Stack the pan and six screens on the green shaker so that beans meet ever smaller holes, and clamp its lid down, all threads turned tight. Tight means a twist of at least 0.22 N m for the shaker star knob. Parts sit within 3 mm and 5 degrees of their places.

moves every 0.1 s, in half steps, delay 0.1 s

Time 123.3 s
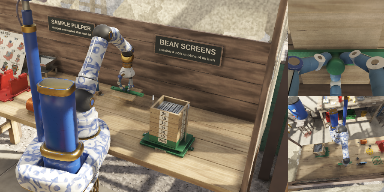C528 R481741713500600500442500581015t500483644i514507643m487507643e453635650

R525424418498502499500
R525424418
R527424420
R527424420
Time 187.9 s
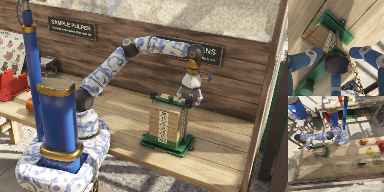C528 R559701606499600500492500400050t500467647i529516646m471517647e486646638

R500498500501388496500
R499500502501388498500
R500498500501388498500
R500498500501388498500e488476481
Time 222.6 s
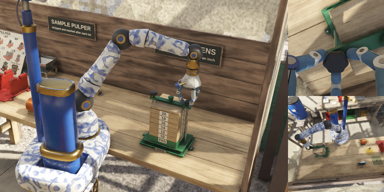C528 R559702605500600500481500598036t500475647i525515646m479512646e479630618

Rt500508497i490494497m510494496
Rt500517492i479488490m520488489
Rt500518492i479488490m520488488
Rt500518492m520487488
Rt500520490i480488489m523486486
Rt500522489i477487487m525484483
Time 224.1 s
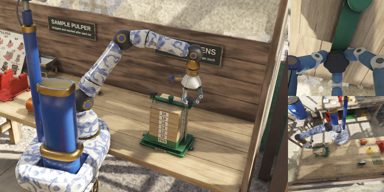C528 R559702605501600500578500562029t500478646i521510645m483513645e480634625

R499500502499616502500t500525487i471487483m526478480
R499500504499616502500e508522531
R499500504499610502500i469489482m523476481
R501500504499586502500
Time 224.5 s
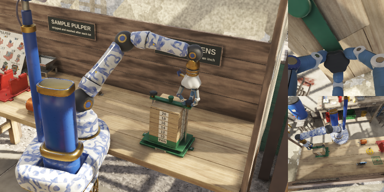C528 R559702605500600499599500488029t500477646i523508645m485514645e481638631

R501500504502560501500i468491482m522475481
R501500504500544500500
R500500500500496500500i467492482m521474481
hold
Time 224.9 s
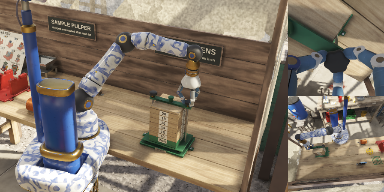C528 R559702605500600499593500464029t500478646i523509645m484513645e482639632

R500500500500490500500
hold
hold
R500500500500522500500m522474480
R500500500499542502500
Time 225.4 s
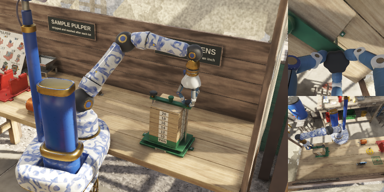C528 R559702605500600499595500469029t500477646i522510645m483512645e482638631

R500500500499550502500
R499500502499548502500i467492482m521473480
R500500500500484500500
hold
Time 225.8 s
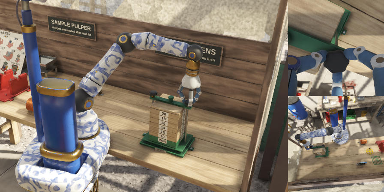C528 R558702605500600499582500443029t500477646i522509645m484512645e482639632

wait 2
Ri471489483
Rt500515493i483494492m516487490
Rt500501500i498499500m502498500
Rt500499500i500501500m499500500
Rt500499500i501501500m499500500
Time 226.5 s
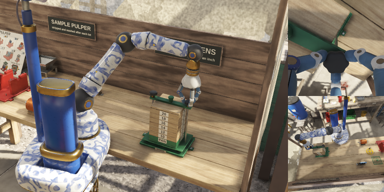C528 R559702605500600499590500456031t500476646i521512645m480511646e482639631

R499502497500502500500t500499499m498500499
Rt500498500i501501500m498500500
R500500500t500492500i506505500m492504500
Rt500492500i508506501m492505501
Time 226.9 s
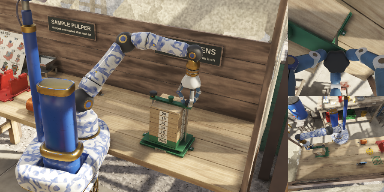C528 R559702605500600499589500455038t500472646i524514645m477512646e482639631

Rt500494500i508505501
Ri503501501
R500486500500498500500m499502500
R499458502500492500500
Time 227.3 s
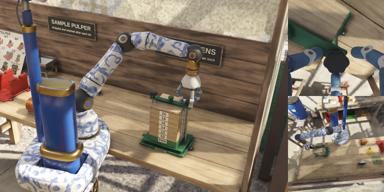C528 R559701605500600499590500456052t500467646i530518646m471516646e482638631

R498434510500472500500i499499500
R495420519500442500500e490482481
R492422527501420498500e488480481
R489430530503412499500e484480479
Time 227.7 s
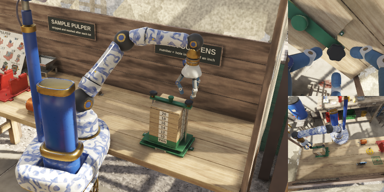C528 R558688608500600499598500483051t500466646i530517646m471517646e480636629

R483438530502408501500
R479448529500408500500
R475458527501408498500
R470468525501410498500
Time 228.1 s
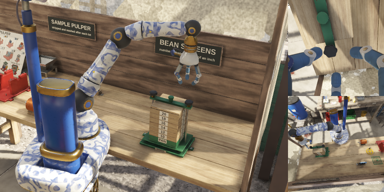C528 R554675615500600499584500554051t500466646i530517646m471517646e475630624

R464478523500410500500
R460488524500408500500
R456498522502408501500e453474487
R450508520502410501500
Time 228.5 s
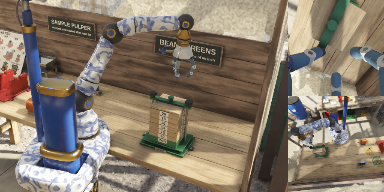C528 R546672620500600500534500594051t500466646i529517646m471517646e465624621

R446520519500410500500
R441528515500408500500
R438538514500410500500
R433546514500410500500
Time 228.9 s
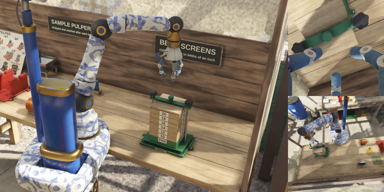C528 R536677623500600500477500597051t500466646i529517646m471517646e456619616

R431550513500412500500
R430554511500412500500
R439548510500422500500
R452536508500440500500
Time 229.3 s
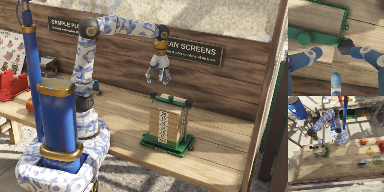C528 R520689626500600500420500559051t500466646i529517646m471517646e443615602

R470522506502462501500
R487510502502484501500
hold
hold
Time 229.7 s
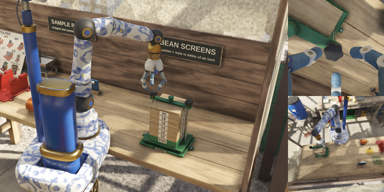C528 R516692627500600500410500544051t500466646i529517646m471517646e440614599

R504508501500520500500
R506516500500536500500
R506524500499544502500
R504526499499542502500
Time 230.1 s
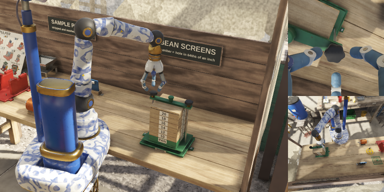C528 R517695627500600500421500562051t500466646i529517646m471517646e442614601

R502532501500528500500
R502532501t500502500i498499500m501499500
R500522500t500508500i493496500m506496500
Rt500511500i490494500m509494500
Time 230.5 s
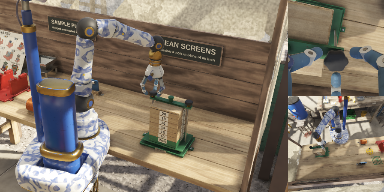C528 R517701627500600500429499571047t500469646i528516646m472516646e443615603

R500500500t500510500i491494500m510494500
Rt500505498i492495497m508496497
Rt500514494i482490491m518490491
Rt500521489i473485483m526485483
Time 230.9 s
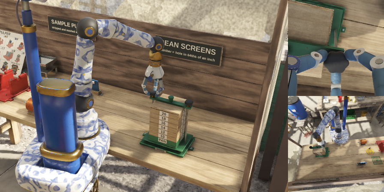C528 R517702627500600500429500571031t500477646i520511646m479512646e443615603

Rt500522489i473485483m526484483
Rm526485484
Rt500520490
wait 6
R500496500498546499500
R500496500497590501500
R500496500499612502500
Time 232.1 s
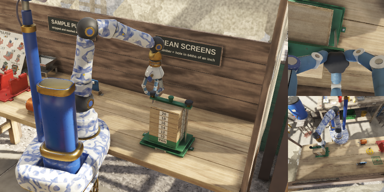C528 R517702627500600500446500584029t500478645i520511646m481512645e443615603

R500496500500614500500t500521489i472485482m526483483
R500496500500614500500
R501496498499616502500t500516493i477490488m519486489
R501496498499616502500
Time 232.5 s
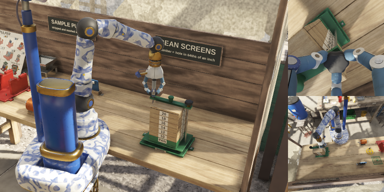C528 R517702627500600500524500597029t500478645i521510646m481512645e443615603

R500496500497614501500t500517492i475489487m520485488
R500498500497612501500t500520490i472487484m523483486
R500498500500614500500t500523488i470486481m526482483
R501498498500616500500t500524487i469485479m527481481
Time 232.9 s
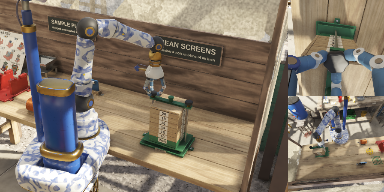C528 R517702627500600500587500549029t500478646i520510646m481512645e443615603

R501498498499614502500
R500498500499614502500
R501496498499616502500
R501496498497614501500
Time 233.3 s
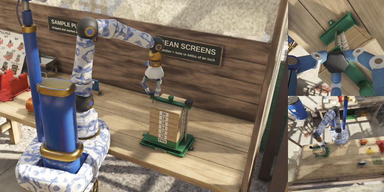C528 R517702627500600500598500479029t500478646i520510645m481511645e443615603

R500498500497614501500
R500498500500616500500i469486480
R501496498500614500500
R501496498499614502500
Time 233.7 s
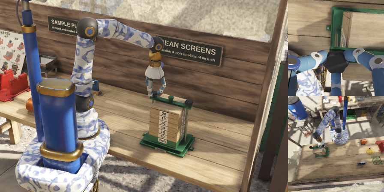C528 R517702627500600500542500409029t500478646i520510645m480511645e443615603

R500498500497614501500
R500498500497616501500
R500498500500614500500
R501498498500614500500
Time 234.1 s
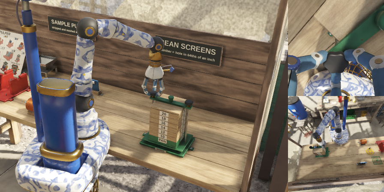C528 R517702627500600500473500404029t500478645i520510645m480511645e443615603

R501496498499608502500
R500498500499578502500
R500498500500546500500
R501496498500528500500i468488480m525478481
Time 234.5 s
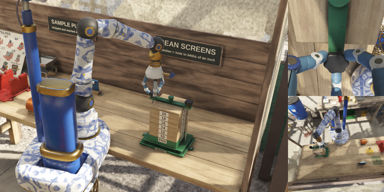C528 R517702627500600500415500448029t500478645i521509645m482513645e443615603

R501500496499524502500e500502519
R501502496499522502500i465491480m522476482e495502538
R501498498500494500500i464492480m521475482e501500492
R501498498501488498500i463494480m519473482e505498474
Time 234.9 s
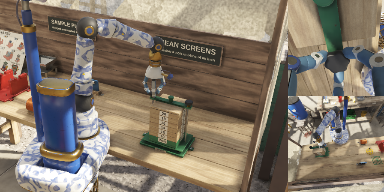C528 R517702627500600500408500460029t500478645i524507645m485515645e443615606

hold
hold
Rt501523488i463493479m520473481
Rt501516493i474493488m515482489
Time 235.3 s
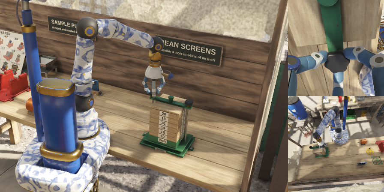C528 R517702627500600500411500454029t500478645i523508646m484514645e443615603

Rt500504498i493499498m504495498
Rt500499500i501500500m499500500
R501500498t500499500i501501500m499500500
Rt500499500i501501500m498500500
Rt500498500i501502500m498500500
Rt500493500i505505500m492502500
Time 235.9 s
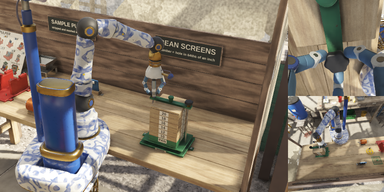C528 R517702627500600501411500455035t500475646i525509646m481516646e443615603

Rt500490500i505506500m489502500
Rt500493501i504506501
Rm495500501
R500490500t500496501i503504501m496501501
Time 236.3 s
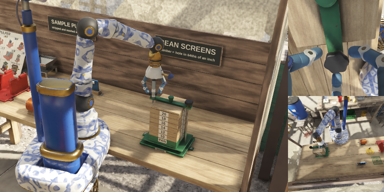C528 R517702627500600501411500455051t500466646i530515646m471518646e443615603

R500462500t500491500i507506500m492504501
R496442499t500486500i511508500m488506500
R491448495t500489500i510506500
R488466493e484500486
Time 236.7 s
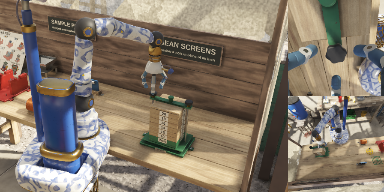C528 R516693627500600501410501455074t500454647i539522647m461523647e441614599

R486474493e481500495
R483472489e478498496
R482472491e479498494
R480476491e477500492
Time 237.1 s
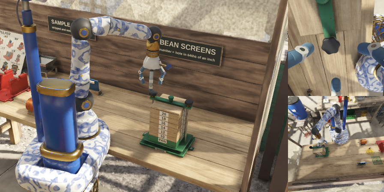C528 R513688625500600501410501455079t500452647i541524647m459524646e436614598

R457476478e454500481
R426474463
R423478461498500499500
R441486470
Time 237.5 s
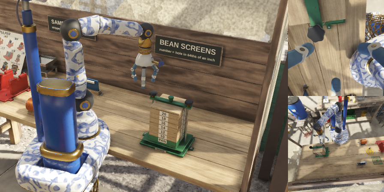C528 R501683619501600501411501455079t500452647i541524647m459524646e423615592

R471494485
R491498495
hold
hold
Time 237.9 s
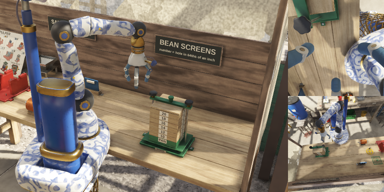C528 R497682617500600500411501455079t500452647i541524647m459524646e419615591

hold
hold
R500500500
hold
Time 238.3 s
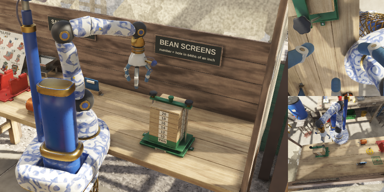C528 R497682617500600500411500455079t500452647i541524647m459524646e419615591

hold
hold
hold
hold
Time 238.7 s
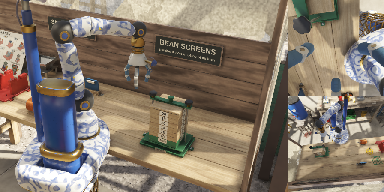C528 R497682617500600500411500455079t500452647i541524647m459524646e419615591

done
